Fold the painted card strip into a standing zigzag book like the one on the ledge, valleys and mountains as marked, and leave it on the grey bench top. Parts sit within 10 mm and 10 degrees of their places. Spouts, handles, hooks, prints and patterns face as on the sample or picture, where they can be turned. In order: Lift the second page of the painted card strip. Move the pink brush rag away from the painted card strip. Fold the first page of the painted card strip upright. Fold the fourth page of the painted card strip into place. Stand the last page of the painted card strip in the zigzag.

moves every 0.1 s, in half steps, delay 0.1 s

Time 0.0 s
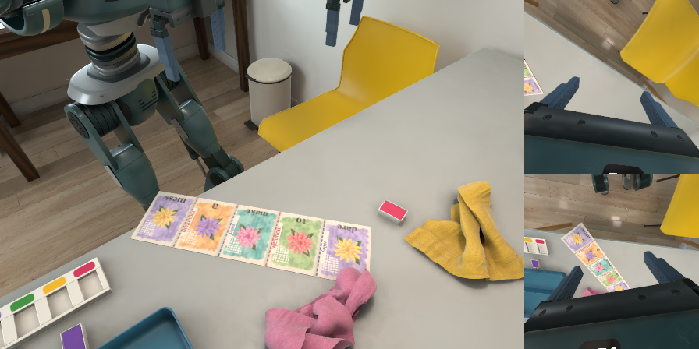C545 R468572395500600499555500583110e408528351 L538584445499600500556501583110e523536517

hold
B504500494
B512500480
B523500462
B532499448
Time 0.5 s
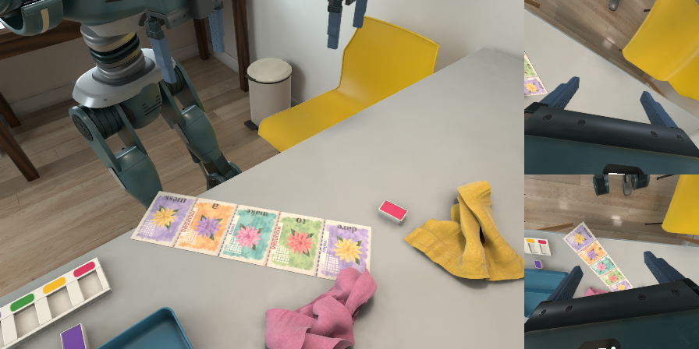C545 R467571392500600499559501581110e406528350 L540583438500600499559501581110e525536513

B535498443
B534498445
B527499456
B517500472
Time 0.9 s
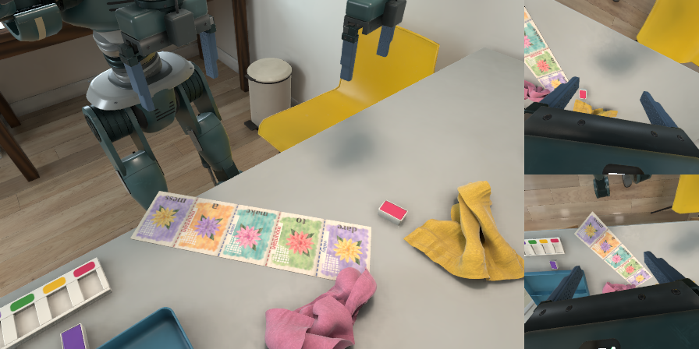C545 R464572372500600500571500570110e397528342 L543584406499600500572500570110e541536483

hold
hold
R502502501500508500500 L496500502500492500500 B500500500
R506508494500518500500 L497506498500484500500
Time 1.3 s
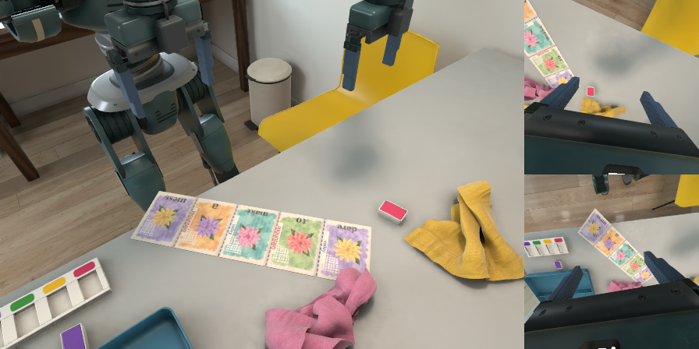C545 R463572369500600499574500567110e394528340 L543583400499600500573500568110e545536474

R513518487500530500500 L497514493500470500500
R518522488500542500500 L494516494500458500500
R522526488500552500500 L491518496500446500500
R526530481500560500460 L490522493500438500460
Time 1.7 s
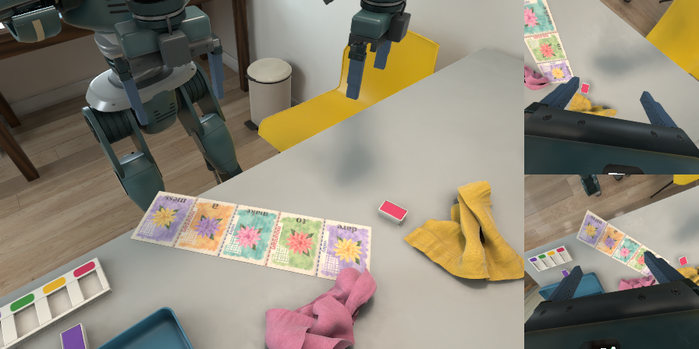C545 R466576367500600500589500545110e395529340 L542586399499600500553500585110e545537473

R527532480500564500460 L489524491498436499460
R526532481500564500460 L489522491498436499460
R526532481500564500460e519504503 L490520493499436502460
R526532481500564500460 L490522493499436502460
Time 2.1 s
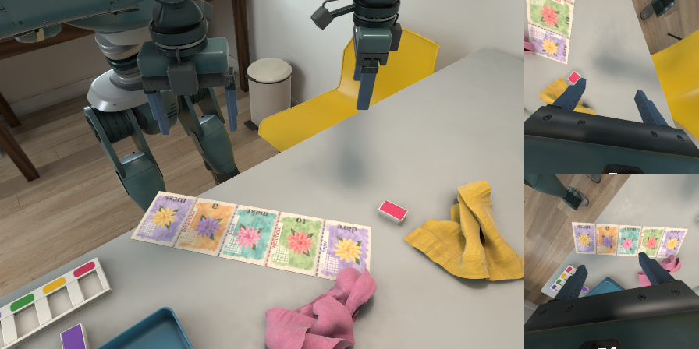C545 R472583362500600500600500498088e399532340 L540591397500600500507500600083e545539471

R528532482498564499460 L491524492500434500465
R528532482498564499460 L491522492500436500500e498502492
R527532480501564498460 L490522493500436500500e498498496
R529534481503564495464 L490522493498434499500e499506494
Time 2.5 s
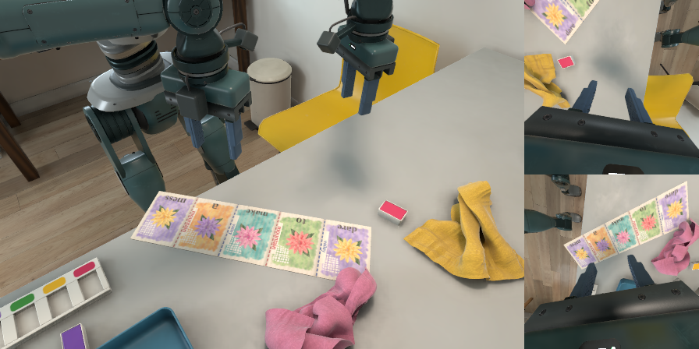C545 R478590358500600500587500451052e404533341 L538596395499600500459500591047e545540470

R532534480505560489500 L490522493500434500500e499514494
R536534478506556480500 L488522492499436502500e498510492
R539540477506554473500 L488526492501436503500e497506493
R542540475507554467500 L489524491501434503500e497506493
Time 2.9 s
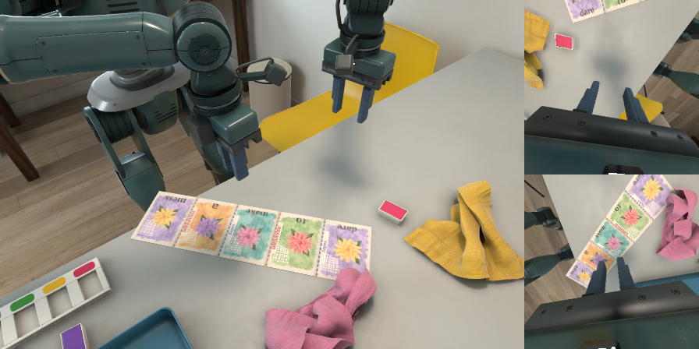C545 R486598353512599502557495418021e405538340 L535602394499600499420500560044e544542468

R543538473510552463500 L489524491499434502500
R545538474509550461500 L488524492499436502500
R543538473509550461500 L488524492501436503500
R543540471509550461500 L488524492501434503500
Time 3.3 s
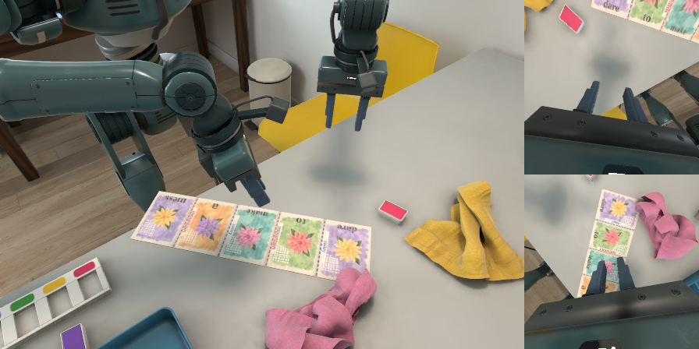C545 R495606348539592499519491402021e400546339 L533607392498600499401498515044e544544466

R539544473507548464500 L488524492501436503500
R534550477506542468500 L488526492501436503500
R525550483506530476500e503540507 L491532492499440502500
R516552486504522483500 L492538495499446502500
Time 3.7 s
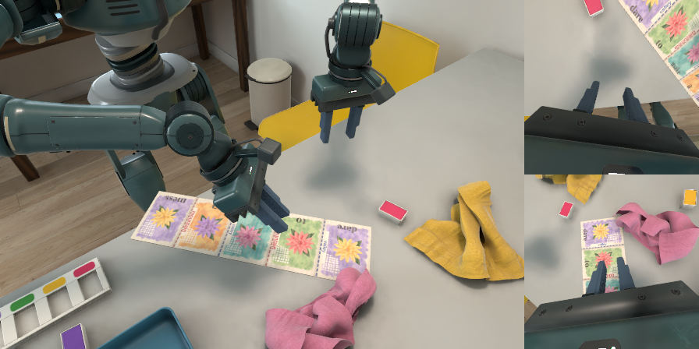C545 R504616343559580488484497401021e398556339 L530613390496600498406496467044e543547464

R507544493501512491500 L493544496499460502500
R504532498 L495548497501474503500
R501514498 L499540497500486500500
R500506500 L500530500
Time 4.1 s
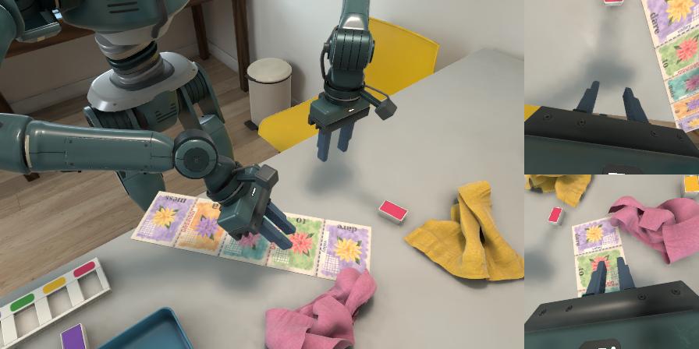C545 R506625341563576485476500403021e399562340 L529622389496600497418495443044e542551463

L497516501
L500504500
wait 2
R500500500
R500506500
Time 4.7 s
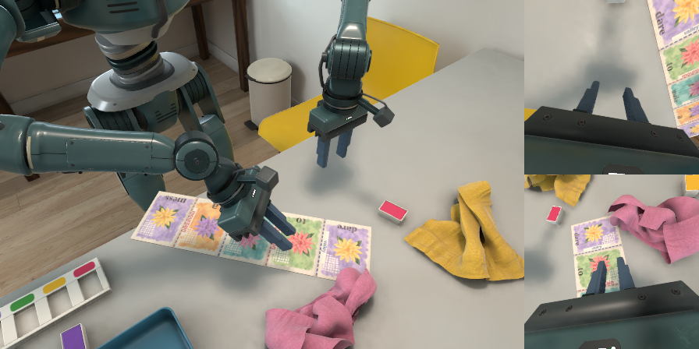C545 R505625341563576484476500403021e399563341 L529625389496600497419495442044e542553463

R502514501
R501524503
R501532503
R501536503
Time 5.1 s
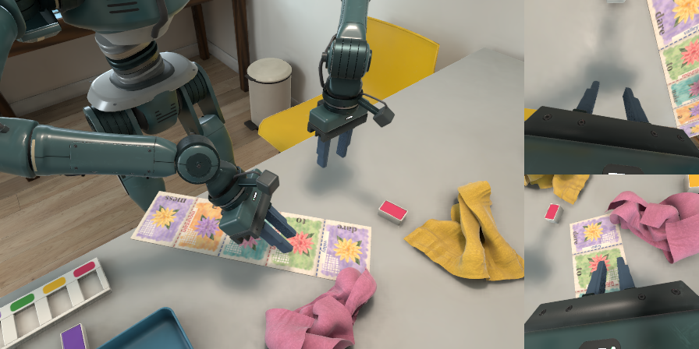C545 R506628341563576485476500403021e399564341 L529625389496600497419495442044e542553463

R502532501
R503526499
R504520498
R504512500
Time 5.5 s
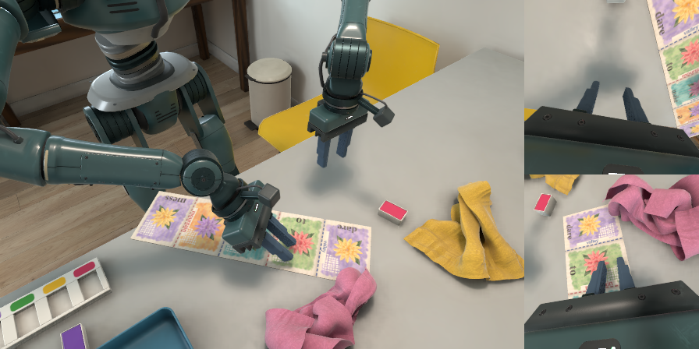C545 R506635342563576485476500403021e401568342 L529625389496600497419495442044e542553463

R504508500
R506506499
R506508499
R504510498
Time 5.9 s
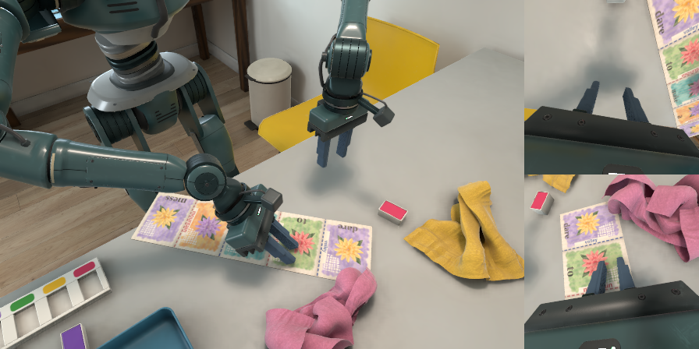C545 R507636342563576485476500403021e402569343 L529625389496600497419495442044e542553463

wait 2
R498514499
R498516499501500503500
R498518503501498503500
R497518508501494503500
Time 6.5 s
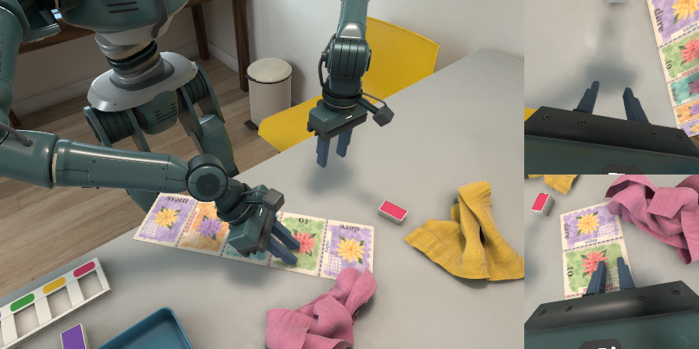C545 R508637341563576485476500403021e402570343 L529625389496600497419495442044e542553463

R497518515501488503500
R496518524502482504500
R495518533502478504500
R493518536502476504500
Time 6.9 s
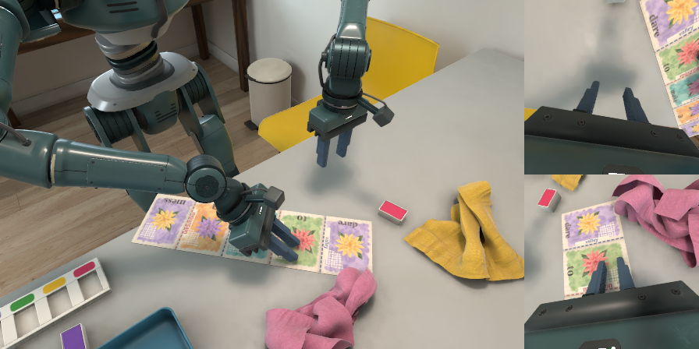C545 R508636344565576489484500401020e402569343 L529625389496600497419495442044e542553463

R493518536502474504500
R493516536501474503500
R494516539501472503500
R492516538501472506500
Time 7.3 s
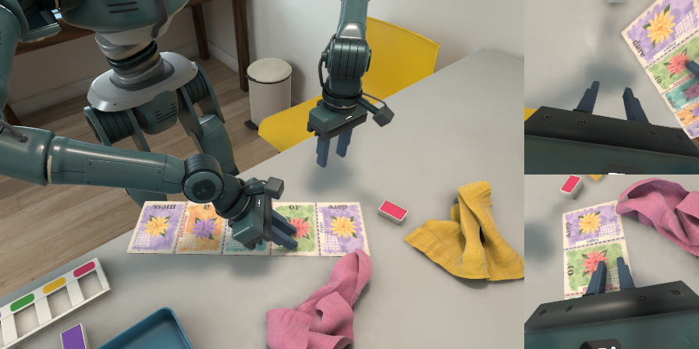C545 R508637351566575501502500400021e402567342 L529625389496600497419495442044e542553463

R493516536501474506500
R492516538502474504500e512494500
R492516538502472504500
R492516538502472504500
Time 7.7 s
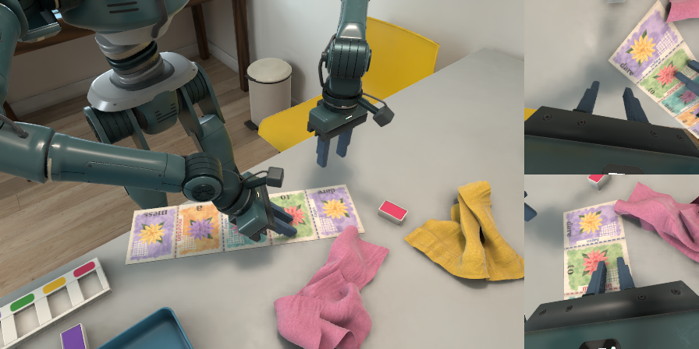C545 R507637358564575513521500402021e403564342 L529625389496600497419495442044e542553463

R492516538501472503500
R491516539501472503500
R491516539501472506500
R490516537501474506500
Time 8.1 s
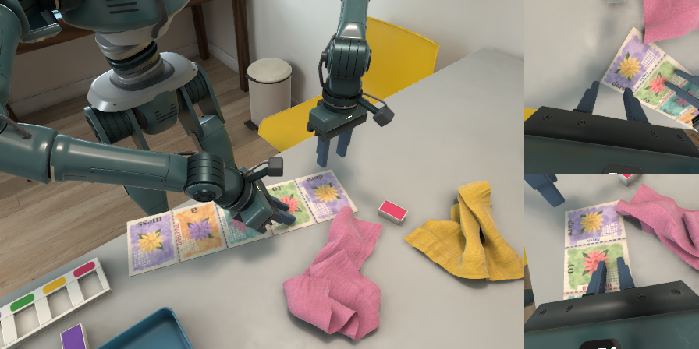C545 R506637365561575526539500408021e403566342 L529625389496600497419495442044e542553463

R493516533501476503500
R492516531501478503500
R492516523501484503500
R494516517501490503500
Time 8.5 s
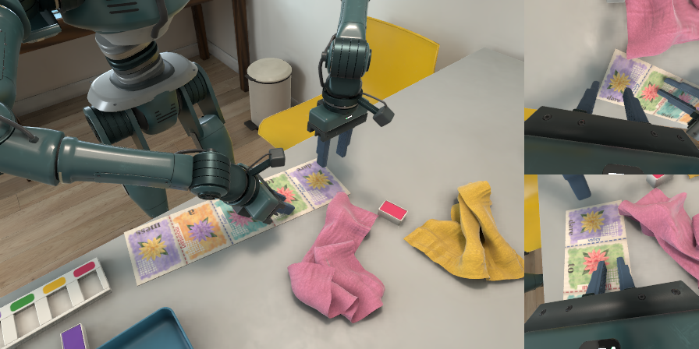C545 R505637371555575535554500416021e405568343 L529625389496600497419495442044e542553463

hold
R495516508501496506500
hold
hold
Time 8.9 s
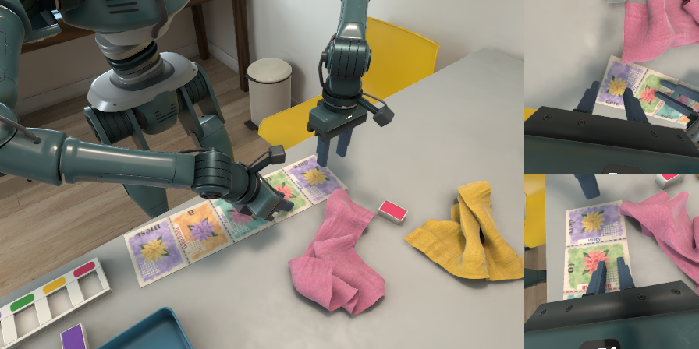C545 R505637372554576537557500418021e405569344 L529625389496600497419495442044e542553463

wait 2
L501502498500500500520
L501502491497500498500
L501504484493500496500
L503504473489502491500
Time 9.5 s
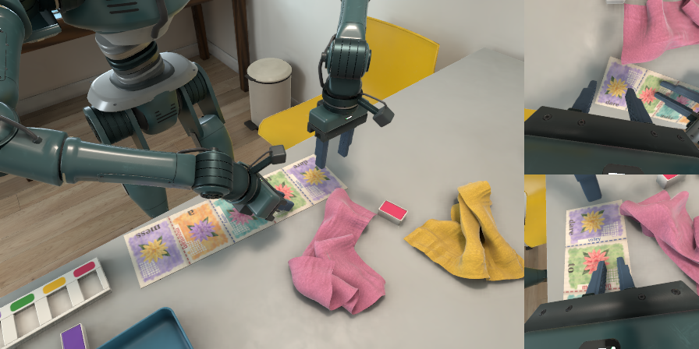C545 R505637372553576538557500418021e405569344 L529625389497600496419495442057e542553462

L505504463484502487500
L505504451479504484500
L505502444474504481500
L505500441474504478500
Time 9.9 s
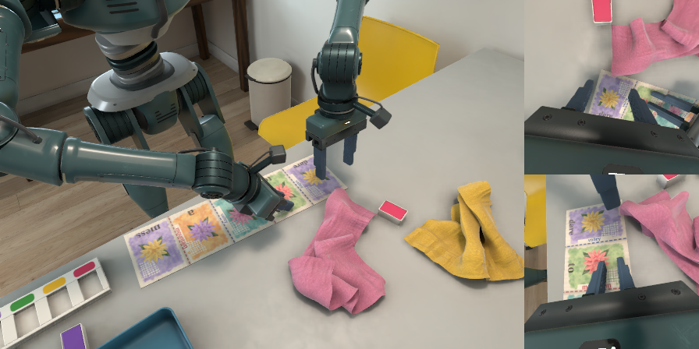C545 R505637372553576538557500418021e405569344 L530626381506599485417496444064e541554460

L506502442475504479500
L505508448479504484500
R495516504 L506516458483502486500
L502528471488502490500
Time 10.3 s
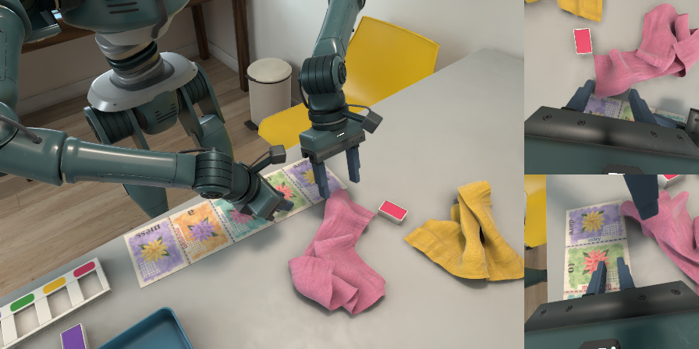C545 R505637372553576538557500418021e405569344 L531627368520592467415499447064e538555456

L503536481492500495500
L502540489495500497500
L502536497
L498520503
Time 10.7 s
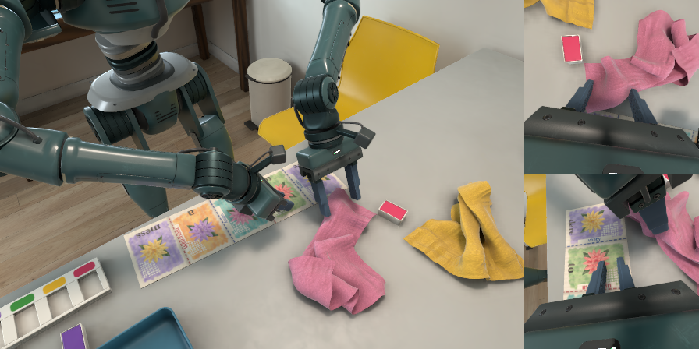C545 R505637372553576538558500418021e405569344 L531634364524588460415500447064e536560453

L498506503
L501504503
hold
L501504498
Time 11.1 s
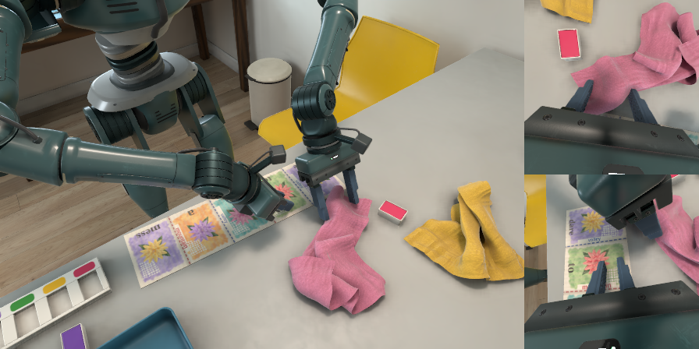C545 R505637372553576538558500418021e405569344 L531636364525588460415500447064e536562454

L502504497
hold
hold
hold
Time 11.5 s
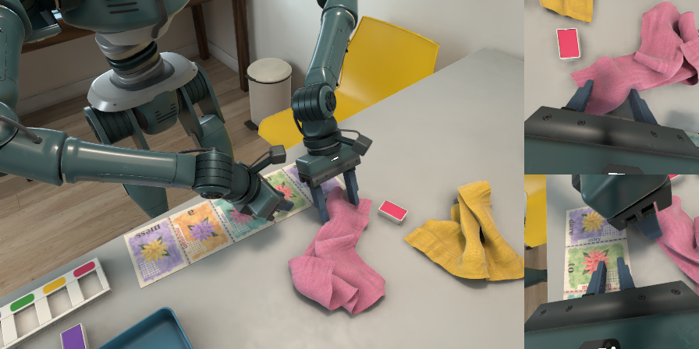C545 R505637372553576538558500418021e405569344 L531637364525588460415500448064e536562453

L500502500500500500490
L500502500500500500490
L502502501500500500490
L503500499500500500490
L501500498502500501490
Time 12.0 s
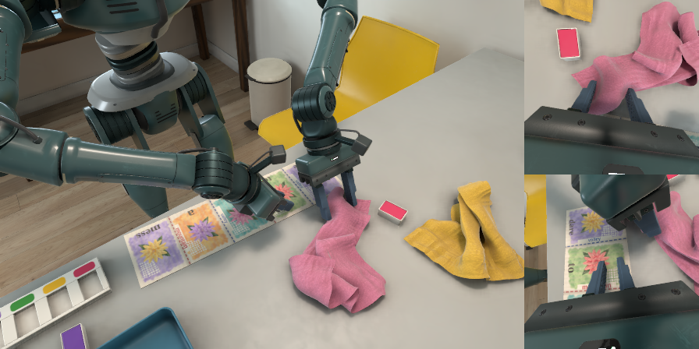C545 R505637372553576538558500418021e405569344 L531637364525588460415500448049e536562454

L501500498500500500490
L501502498500500500490
L500502500500500500490
L500502500500500500490
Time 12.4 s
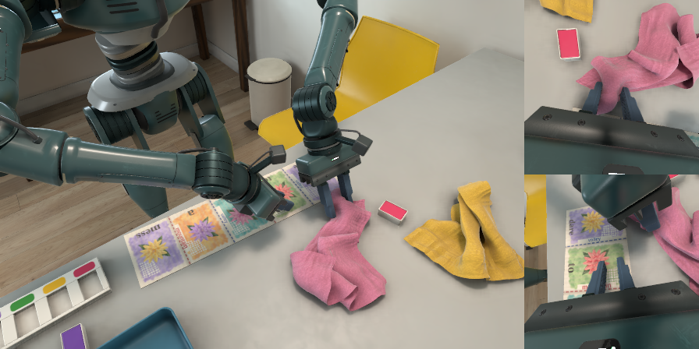C545 R505637372553576538558500418021e405569344 L531637364525588460415500448029e536562453

L500502500500500500490
L501502498500500500490
L501502498500500500492
L501502498500500500493
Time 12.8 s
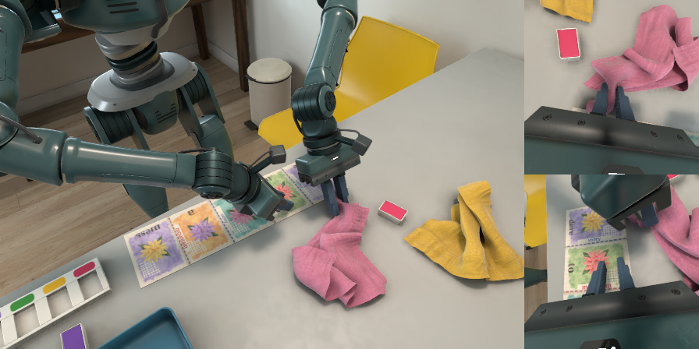C545 R505637372553576538558500418021e405569344 L531637364525588460415500448010e536562453

hold
hold
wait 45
L502500497502502501500
L504498493502504501500
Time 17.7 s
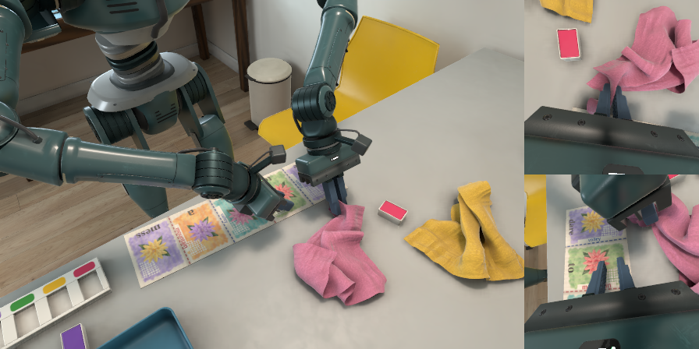C545 R505637372553576538558500418021e405569344 L531637364525588460415500448007e536562453

L507496485499508502500
L509494479499510502500
L512490474500512500500
L513488473498514499500
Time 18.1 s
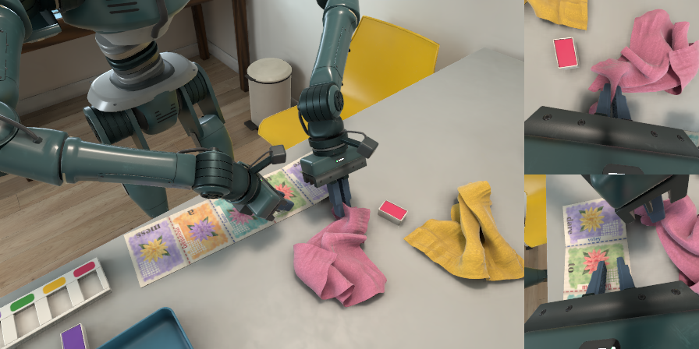C545 R505637372554576538557500418021e405569344 L533636361521589459412500453006e535562453

L512488474498514499500
L511490476500512500500
L509492482500508500495
L505496489500506500500
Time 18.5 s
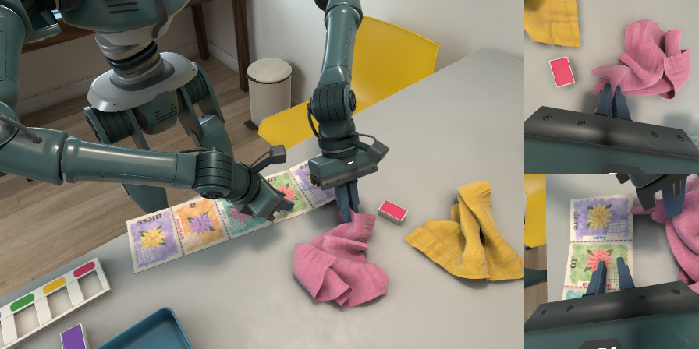C545 R505637372554576538557500418020e405569344 L535633356518589457408500462005e534561450

L504496493
L503498495
hold
hold
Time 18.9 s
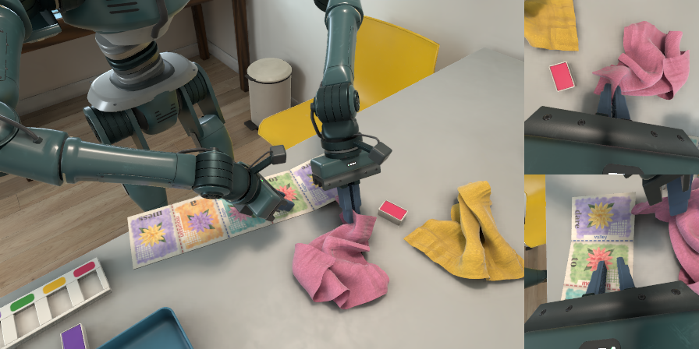C545 R505637372554576538557500418020e405569344 L535633356517589457407500464004e533561450

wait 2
R494516506
R497514508
R500510512501500503540
R501504513501502503540
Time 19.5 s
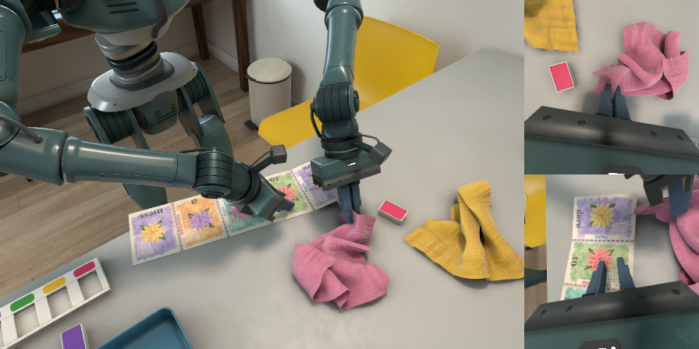C545 R505637372554576537557500418021e405569344 L535633356517589457407500464004e533561450

R504502517500506504540
R508498517499512502540
R510500521499520502540
R508504524499524502535
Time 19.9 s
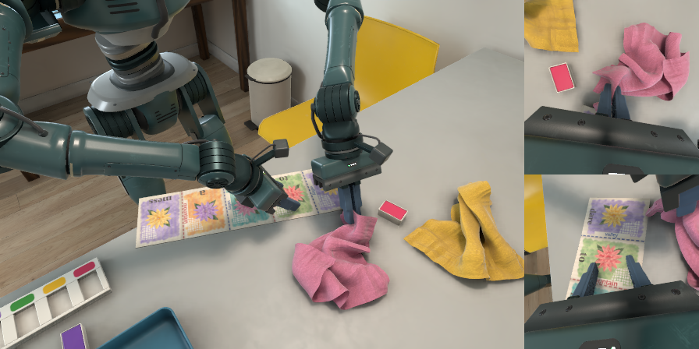C545 R506636376555577533551501414055e407567344 L535633355517589457407500464004e533561450

R508510524500524500500
R509518520502520501500
R506526513501512503500
R499530509500506504500
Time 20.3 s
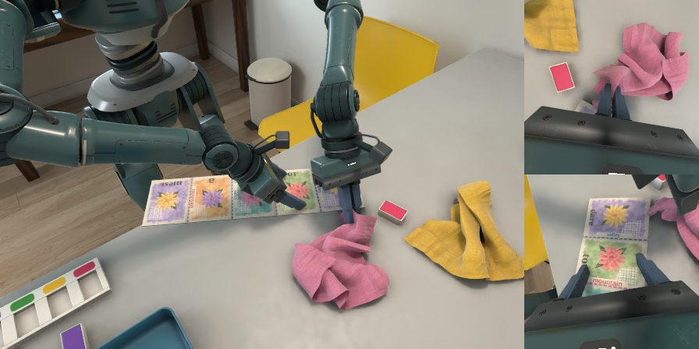C545 R509637380560576524536500407084e410564344 L535633355517589457407500464004e533561450

hold
hold
hold
hold
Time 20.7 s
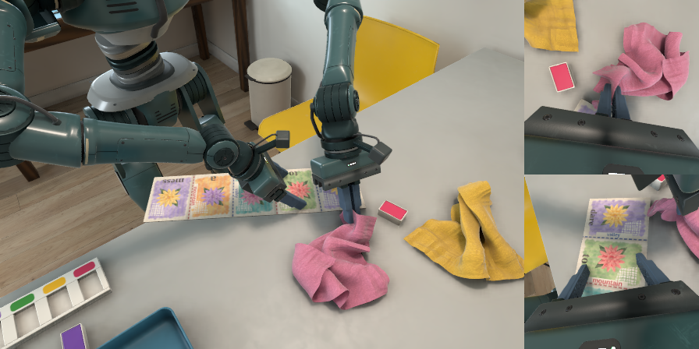C545 R509637381561576523535500406084e411565344 L535633355517589457407500464004e533561450

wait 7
L504502498
L506500494
L505500492
L507500490
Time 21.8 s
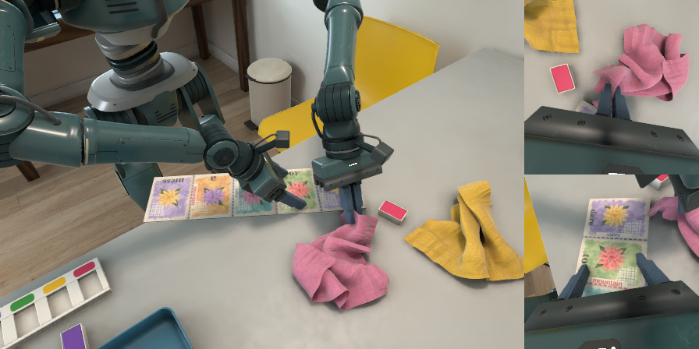C545 R509637381561576523535500406084e411565344 L536633355517589457407500464004e533561449

L507500490
L507498490
L508498491
L509500489
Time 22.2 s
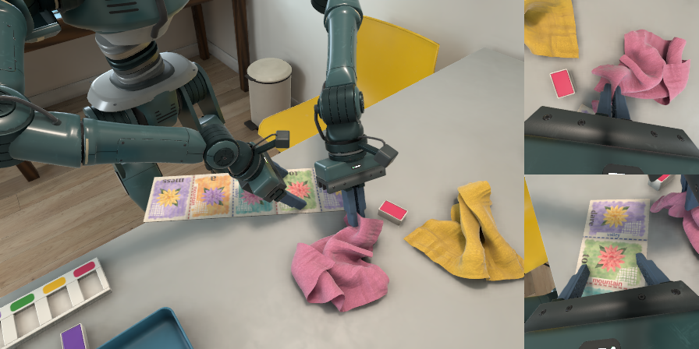C545 R509637381561576523535500406084e411565344 L537632353517589457407500464004e532561448

L508500491
L508500491
L507498490
L507500490
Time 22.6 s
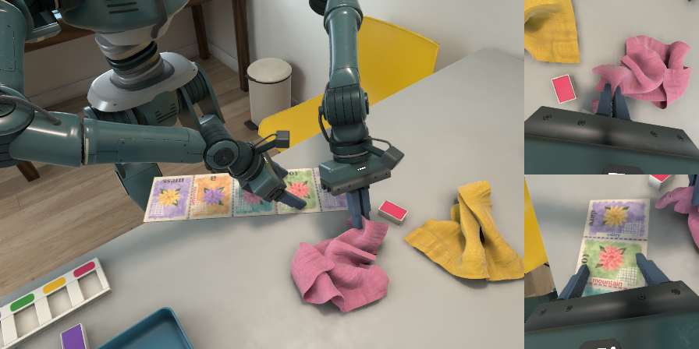C545 R509637381561576523535500406084e411565344 L538631351517589457407500464004e531561446

L508500491
L508500491
L507500490
L508500491
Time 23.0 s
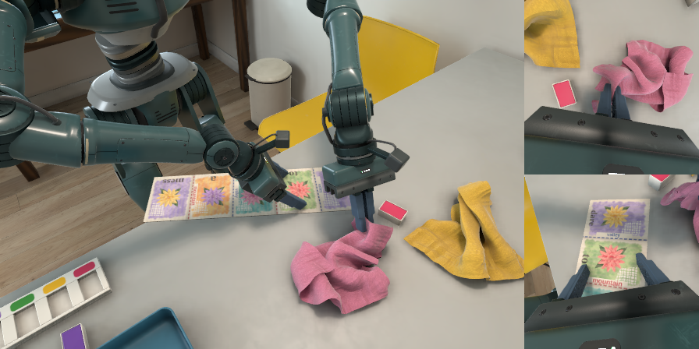C545 R509637381561576523535500406084e411565344 L540631349517589457407500464004e530561445

L508500491
L508500491
L505500492
hold
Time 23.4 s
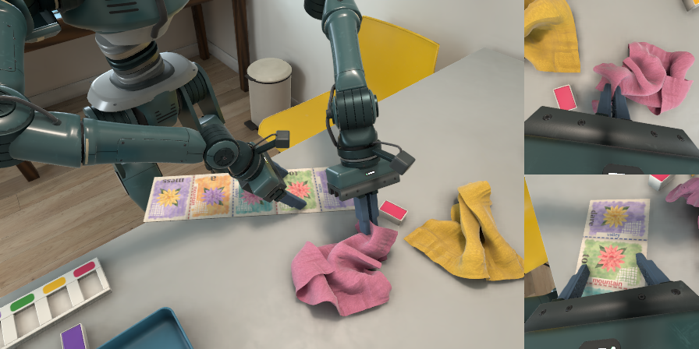C545 R509637381561576523535500406084e411565344 L541630347517589457407500464004e528562443

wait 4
L504504498
hold
hold
L503502499
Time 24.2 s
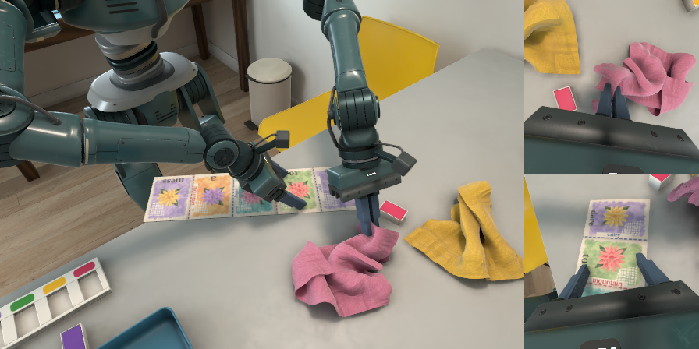C545 R509637381561576523535500406084e411565344 L541630347517588457407500464004e527562442

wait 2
R493528503500498504500 L500502496499498502500
R491528503500494504500 L495502492498494503500
R486528500500488507500 L490502486496492507500
R482528498500482507500 L486502481493488510500
R479528496498478506500 L481504478492486512500
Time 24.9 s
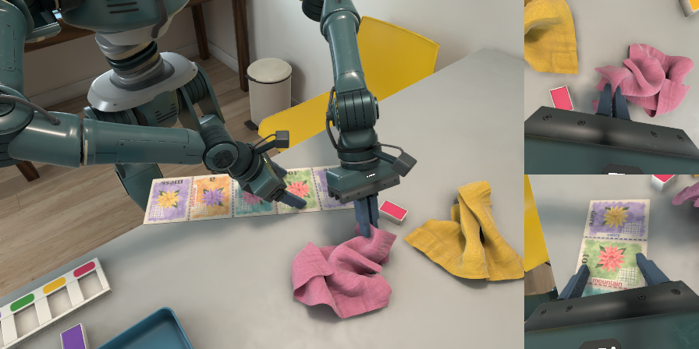C545 R509637381560575526539500408084e411564344 L540630345516588455408497460004e527562441

R474528495498474506500 L479504474490484512500
R473528494500472507500 L480502473490482512500
R472528491500472507500 L478500471491482513500
R471526493500472507500 L477502473491482513500
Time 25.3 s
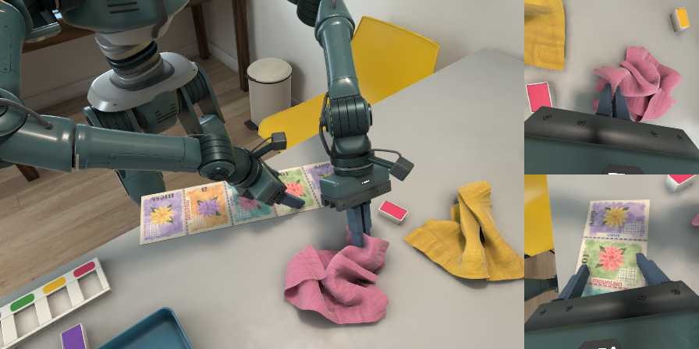C545 R506637380556575535554500416085e408566344 L536630340514586451415485450004e524564439

R473526494498474506500 L477506473492484512500
R473526494498474506500 L479506474492486512500
R474526493498474506500 L476506475492486512500
R476526494500476507500 L476506475491484511500
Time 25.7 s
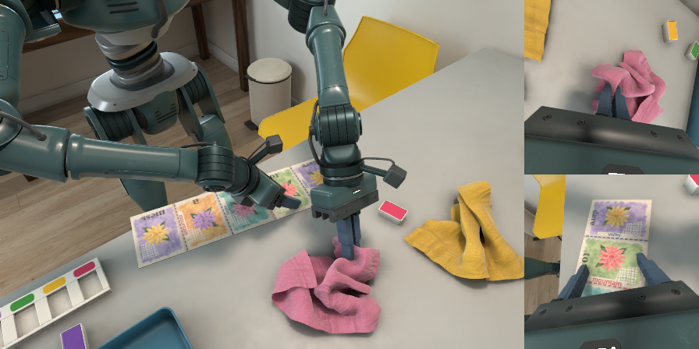C545 R502637379548575545568500427086e406569344 L530631335512584448423474441004e519566435

R477526495500478507500 L474506474492486512500
R479526496498484506500 L479508477492488512500
R483524496498490506500 L484506480493490510500
R487524499498492506500 L488504485496492507500
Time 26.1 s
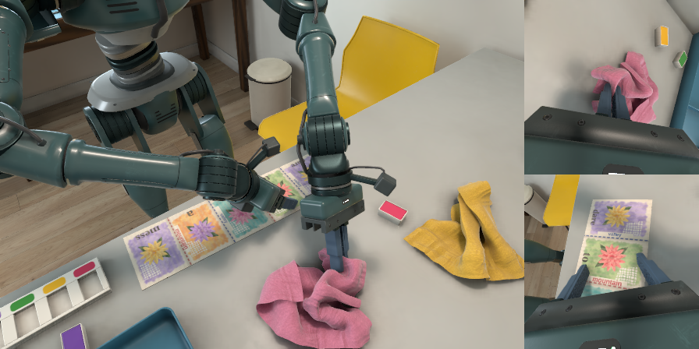C545 R500637378541575551578500437086e406571345 L525632329511582444433464435004e515567432

L492502490498494503500
hold
hold
hold
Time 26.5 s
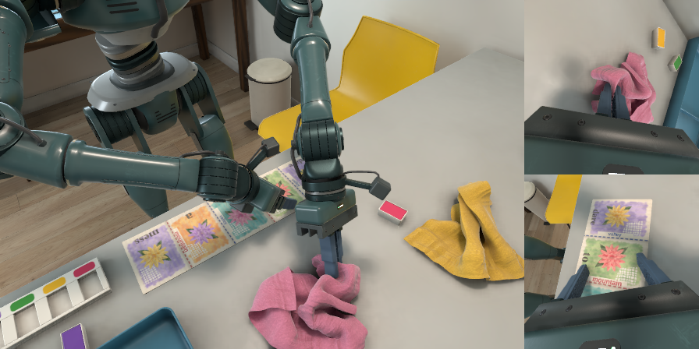C545 R499637378540576552579500439086e406571345 L523632327511581442437461433004e512568431

L502504494497500501500
L501504487494500501500
L501506479490498501500
L503506473484496502500
